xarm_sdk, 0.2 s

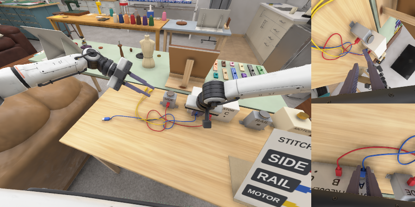R 510 -160 885, 39 -9 -92, 22 98 0, 15. L 520 75 1012, -6 -86 -51, 65 -42 63, 27. Base. Head 6 48. Camera 148 8 1347, 66 7 -74, 11 -99 0
right.set_servo_cartesian([510.5, -160.0, 884.7, 179.9, 23.5, 167.3])
right.set_gripper_position(99)
left.set_servo_cartesian([519.9, 75.1, 1011.5, 128.9, 36.0, 21.4])
left.set_gripper_position(179)
base.move(0.0, 0.0, 0.0)
head.move(6.1, 48.1)

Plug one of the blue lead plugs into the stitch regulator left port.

right.set_servo_cartesian([515.9, -161.4, 885.7, 180.0, 23.9, 167.3])
right.set_gripper_position(0)
base.move(0.0, -0.1, 0.0)
